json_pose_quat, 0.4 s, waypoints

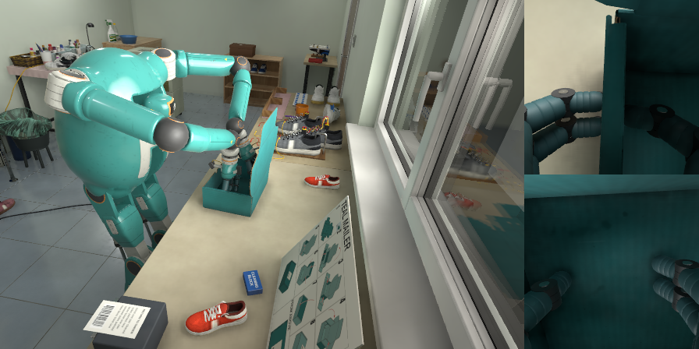R 400 43 779, 0 1 -100, -6 100 1, 73, tips 0 -45 145, 12 43 146, -12 46 146. L 462 218 788, 49 0 -87, 5 -100 2, 11, tips 0 16 128, 12 -13 128, -12 -13 128. Base. Camera 800 -933 1476, -23 84 -49, 95 30 6
{"right": {"position": [0.400, 0.043, 0.779], "rotation": [0.001, 0.030, -1.000, -0.006], "gripper": 0.073, "thumb": [0.000, -0.045, 0.145], "index": [0.012, 0.043, 0.146], "middle": [-0.012, 0.046, 0.146]}, "left": {"position": [0.462, 0.218, 0.788], "rotation": [0.005, 0.967, 0.028, 0.252], "gripper": 0.011, "thumb": [0.000, 0.016, 0.128], "index": [0.012, -0.013, 0.128], "middle": [-0.012, -0.013, 0.128]}, "base": [0.000, 0.000, 0.000]}

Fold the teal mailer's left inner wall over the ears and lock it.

{"right": {"position": [0.399, 0.042, 0.768], "rotation": [0.002, 0.030, -1.000, -0.004], "gripper": 0.075, "thumb": [0.000, -0.045, 0.146], "index": [0.012, 0.048, 0.147], "middle": [-0.012, 0.047, 0.147]}, "left": {"position": [0.463, 0.218, 0.788], "rotation": [0.087, 0.964, 0.002, 0.253], "gripper": 0.000, "thumb": [0.000, 0.000, 0.120], "index": [0.012, -0.001, 0.125], "middle": [-0.012, -0.001, 0.125]}}
